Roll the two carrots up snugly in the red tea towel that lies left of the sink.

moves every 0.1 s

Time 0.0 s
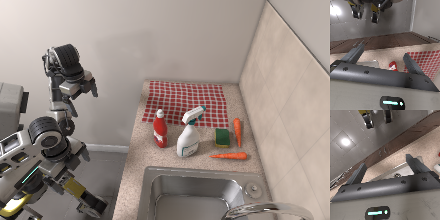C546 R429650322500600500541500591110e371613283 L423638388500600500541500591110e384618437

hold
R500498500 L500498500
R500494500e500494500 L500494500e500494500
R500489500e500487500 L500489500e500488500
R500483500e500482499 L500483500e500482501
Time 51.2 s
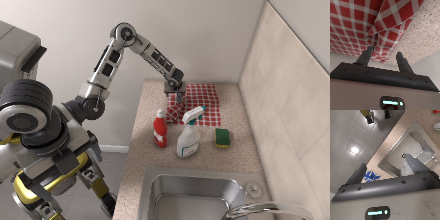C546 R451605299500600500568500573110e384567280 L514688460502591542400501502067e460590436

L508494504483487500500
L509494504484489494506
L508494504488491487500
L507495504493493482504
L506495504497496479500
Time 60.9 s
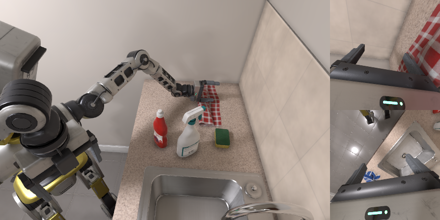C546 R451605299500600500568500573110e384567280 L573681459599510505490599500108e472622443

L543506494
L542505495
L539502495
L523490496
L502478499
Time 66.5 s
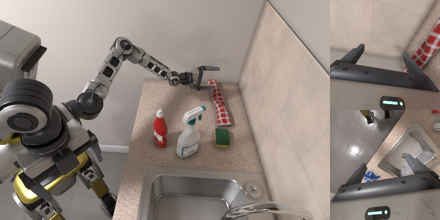C546 R451605299500600500568500573110e384567280 L566658459599507511493600499110e453612450

done
